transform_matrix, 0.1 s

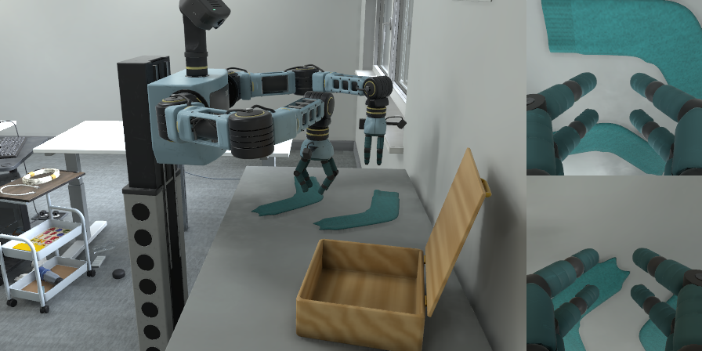R 408 -114 153, -1 0 -100, -98 21 1, 27, tips 19 -20 131, 19 23 131, -19 23 131, -19 -22 132. L 560 163 154, 0 0 -100, -4 -100 0, 27, tips 19 21 131, 19 -22 132, -19 -22 132, -19 22 132. Base. Camera 530 -1436 639, -19 93 -32, 98 19 -1
right matrix: -0.213 -0.977 -0.008 0.408 -0.977 0.213 -0.002 -0.114 0.004 0.007 -1.000 0.153; gripper: 0.027; thumb: 0.019 -0.020 0.131; index: 0.019 0.023 0.131; middle: -0.019 0.023 0.131; ring: -0.019 -0.022 0.132
left matrix: 0.999 -0.040 -0.004 0.560 -0.040 -0.999 -0.002 0.163 -0.004 0.002 -1.000 0.154; gripper: 0.027; thumb: 0.019 0.021 0.131; index: 0.019 -0.022 0.132; middle: -0.019 -0.022 0.132; ring: -0.019 0.022 0.132
base: 0.000 0.000 0.000

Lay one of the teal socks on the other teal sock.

right matrix: 0.117 -0.993 -0.003 0.420 -0.993 -0.117 0.004 -0.076 -0.004 0.003 -1.000 0.142; gripper: 0.018; thumb: 0.019 -0.014 0.129; index: 0.019 0.014 0.129; middle: -0.019 0.014 0.129; ring: -0.019 -0.015 0.129
left matrix: 0.999 -0.048 -0.004 0.574 -0.048 -0.999 0.002 0.196 -0.004 -0.001 -1.000 0.142; gripper: 0.022; thumb: 0.019 0.017 0.130; index: 0.019 -0.018 0.130; middle: -0.019 -0.018 0.130; ring: -0.019 0.018 0.130
